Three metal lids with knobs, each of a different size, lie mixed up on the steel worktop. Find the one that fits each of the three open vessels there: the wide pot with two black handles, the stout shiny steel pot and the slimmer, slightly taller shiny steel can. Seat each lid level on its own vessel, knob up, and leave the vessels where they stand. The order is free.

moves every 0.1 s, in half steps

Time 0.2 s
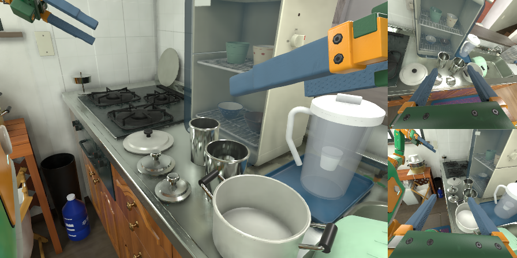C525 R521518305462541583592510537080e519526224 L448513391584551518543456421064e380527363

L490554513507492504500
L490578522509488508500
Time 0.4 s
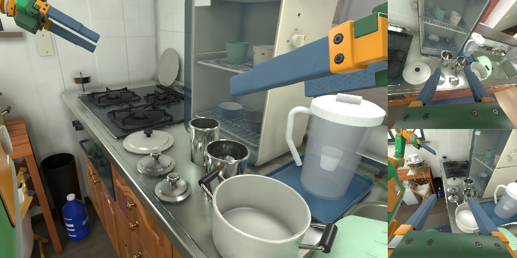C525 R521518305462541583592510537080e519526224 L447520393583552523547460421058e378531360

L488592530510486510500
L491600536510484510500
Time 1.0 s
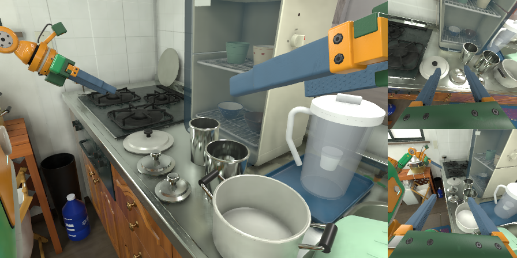C525 R521518305462541583592510537080e519526224 L447552407571556543564476427058e375543348

L513586558514480512500
L519582564514480512500
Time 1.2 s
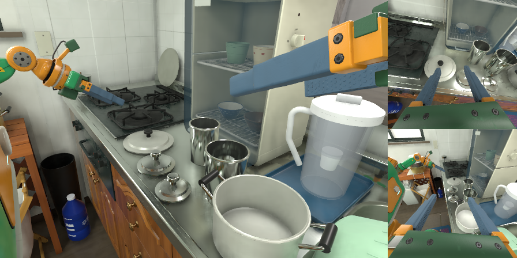C525 R521518305462541583592510537080e519526224 L449562414565557551570482431058e376544348

L524578567515480511500
L529574570513480510500
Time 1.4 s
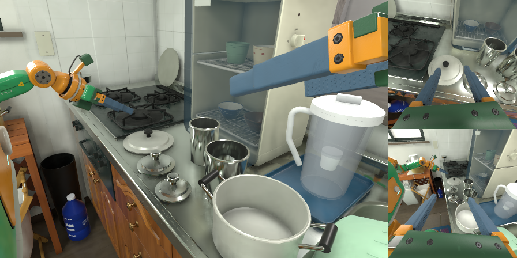C525 R521518305462541583592510537080e519526224 L453571421559557558575488435058e379545352

L531568571513482510500
L532560569513482510500e563528539
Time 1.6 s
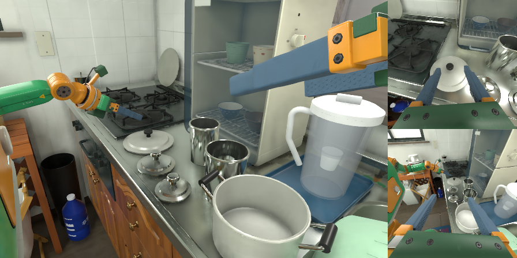C525 R521518305462541583592510537080e519526224 L457578429553556563579494439058e384547357

L530548561511484509500e571534529
L521530540508490507500e552522518
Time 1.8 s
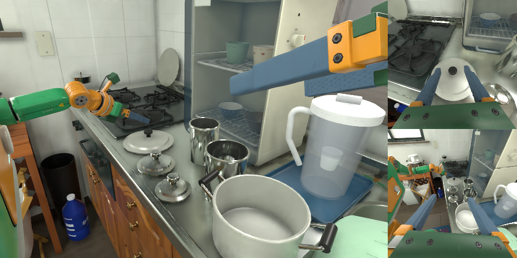C525 R522518305462541583592510537080e519526224 L461583435548555568582499443058e392551360

L507510516e524506511
Le506500506
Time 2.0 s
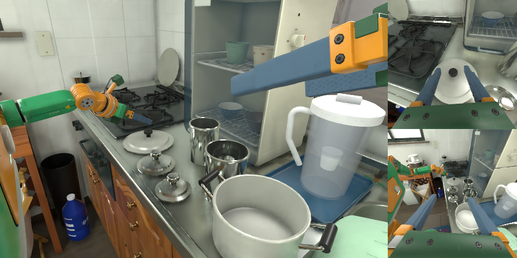C525 R522518305462541583592510537080e518526224 L462583436547555569582500443058e395552360

hold
L496502500500498500500
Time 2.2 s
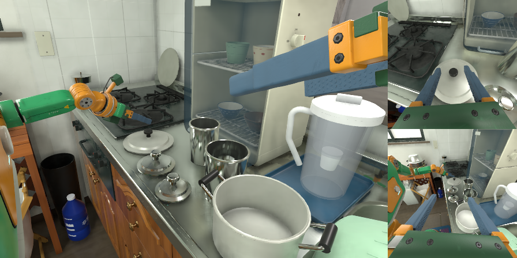C525 R521518305462541583592510537080e518526224 L461583436547555569582500443058e395552360

hold
L501506503
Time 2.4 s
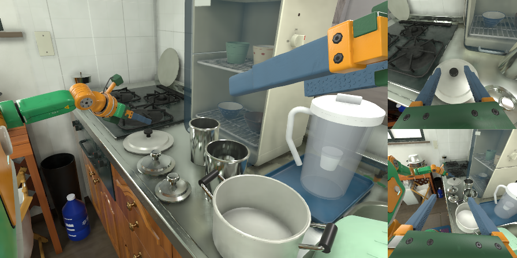C525 R521518305462541583592510537080e519526224 L461584436547555569583500444058e395552360

L507520511
L514538520
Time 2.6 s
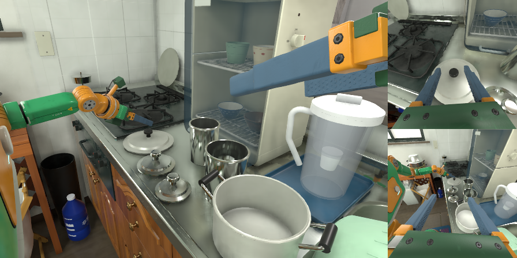C525 R521518305462541583592510537080e519526224 L462587438547555569583500444058e397553361

L517550523
L517552523
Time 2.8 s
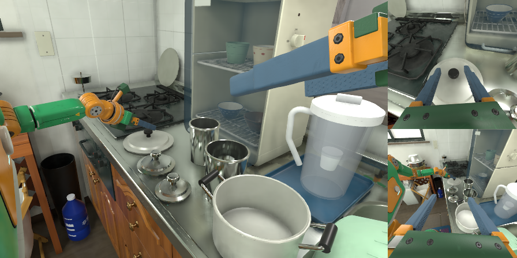C525 R521518305462541583592510537080e519526224 L465592441547555569583500444058e401554362

L512542516
L506530510
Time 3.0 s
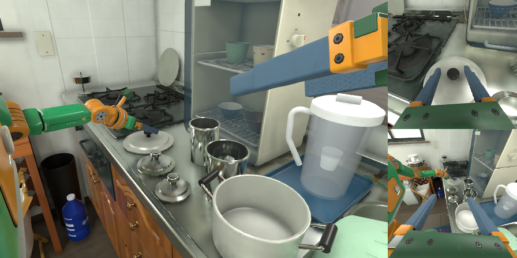C525 R522518305462541583592510537080e519526224 L466596443547555569583500444058e405555362

R498502496 L501516503
hold
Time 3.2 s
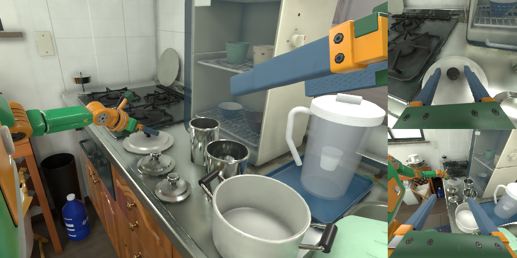C525 R522518305462541583592510537080e519526224 L466598443547555569583500444058e406556362

hold
hold
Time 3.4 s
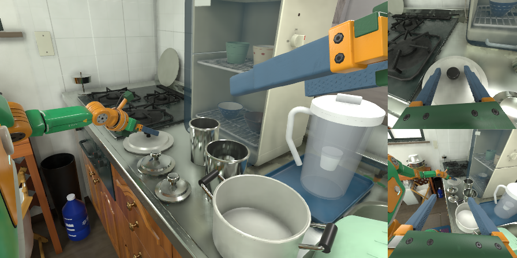C525 R521518305462541583592510537080e519526224 L466597443547555569583500444058e406556362

hold
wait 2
L499504497
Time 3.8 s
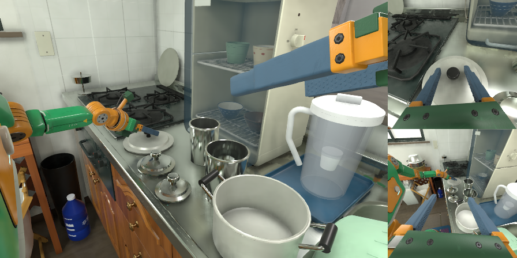C525 R522518305462541583592510537080e519526224 L466598443547555569583500444058e406556362

hold
hold
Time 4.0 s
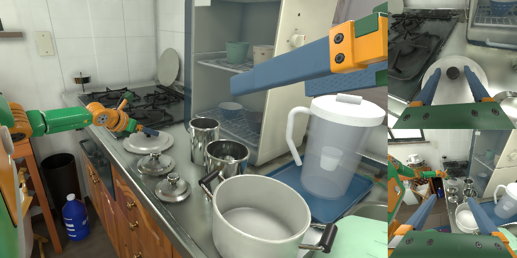C525 R521518305462541583592510537080e519526224 L466598443547555569583500444058e406556362

L498500499500500500460
L498500499500500500460
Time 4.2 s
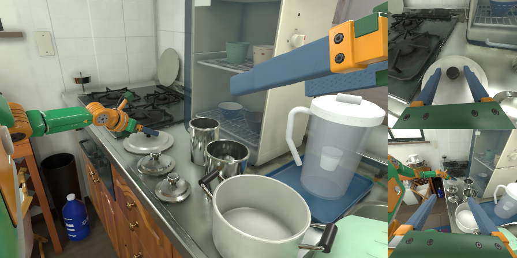C525 R521518305462541583592510537080e519526224 L466598443547555569583500444046e406556362

L498500499500500500460
L498502499501500498469
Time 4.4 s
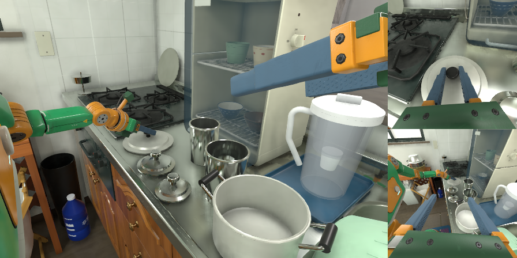C525 R522518305462541583592510537080e519526224 L466598443547555569583500444031e406556362

hold
hold
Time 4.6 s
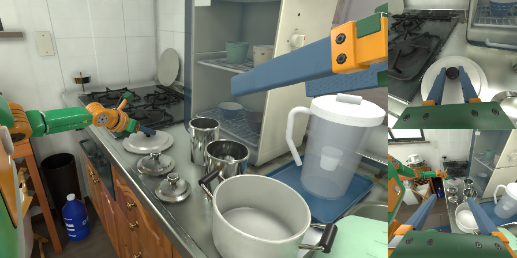C525 R522518305462541583592510537080e519526224 L466598443547555569583500444031e406556362

hold
L498484496
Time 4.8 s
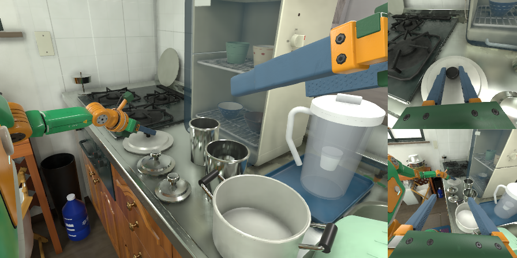C525 R522518305462541583592510537080e519526224 L466597443547555569583500444031e406556362

L495456493
L494430478500506500500
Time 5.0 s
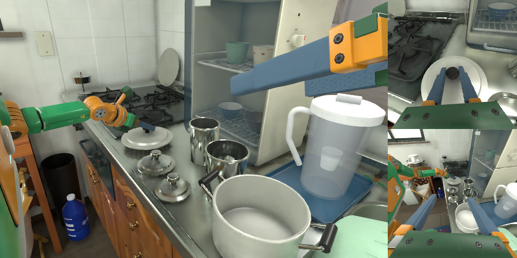C525 R522518305462541583592511537080e519526224 L465592442547555569583500444031e404555362

L492416458500516500500
L497416436500524500500e431442508
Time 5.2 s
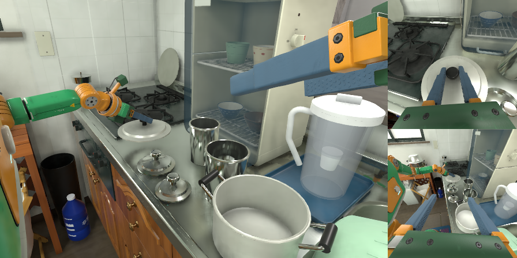C525 R521518305462541583592511537080e519526224 L464582437551555565579500438031e397551363

L506426421500530500500
L518438409500532500500
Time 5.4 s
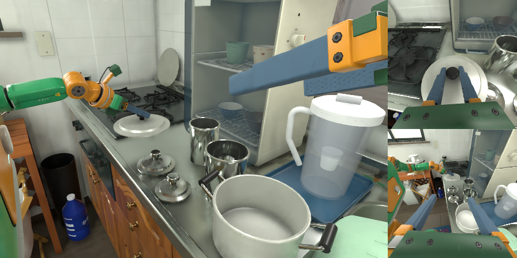C525 R521518305462541583592510537080e519526224 L465574428558555560571500430031e390545363

L527448405500532500500
L535458403500532500500
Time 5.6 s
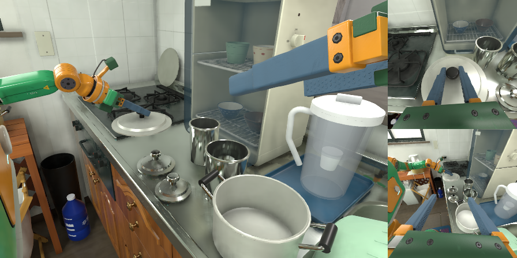C525 R521518305462541583592510537080e519526224 L468569418564556553563500423031e386542361

L542466399500532500500
L544472399501530498500
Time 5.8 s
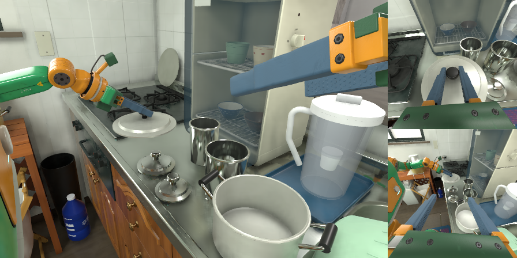C525 R522518305462541583592511537080e519526224 L472565407569556546555501416031e384542360

L548478401501530498500e502484513
L556486403498532499500
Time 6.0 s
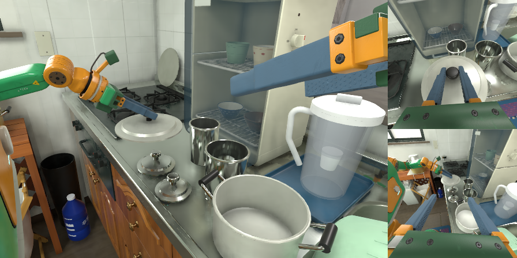C525 R521518305462541583592510537080e519526224 L478563397574555538545501411031e384541361

L562490404498532499500
L565494406498532499500
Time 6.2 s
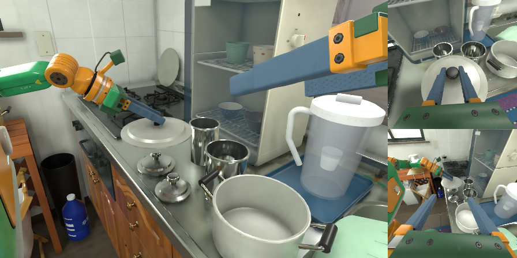C525 R521518305462541583592510537080e519526224 L485562387578555530535500406031e387538365

L565498411498532499500e548492537
L567504416498530499500e563530522
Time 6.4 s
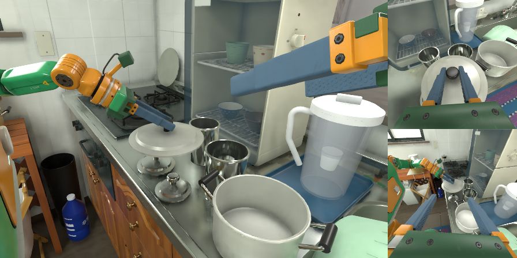C525 R522518305462541583592510537080e519526224 L492562377580556521525500403031e392538368

L572506419499530497500
L576510419501532498500
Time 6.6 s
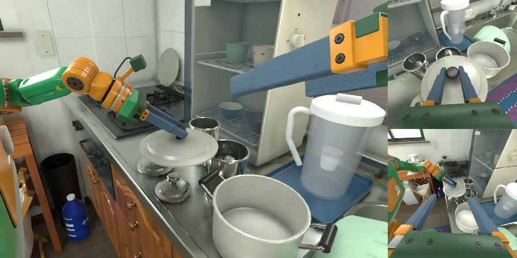C525 R522518305462541583592510537080e519526224 L501563369582556512514500401031e400544369

L579512423500532500500
L573510429498530499500
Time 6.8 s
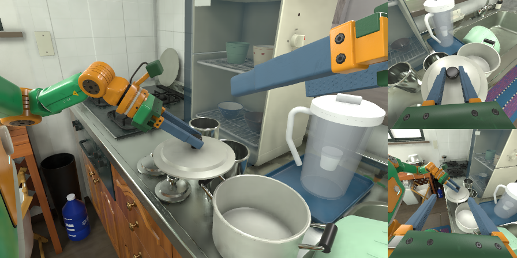C525 R522518305462541583592510537080e519526224 L510564361583556502503500400031e410549369

L563504435499526497500
L540498454499518497500
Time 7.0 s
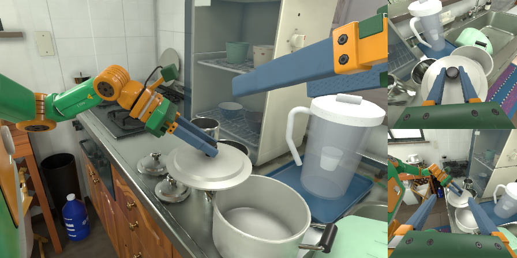C525 R522519305462541583592510537080e519526224 L516565354583556495494500400031e418552368

L515498478
hold
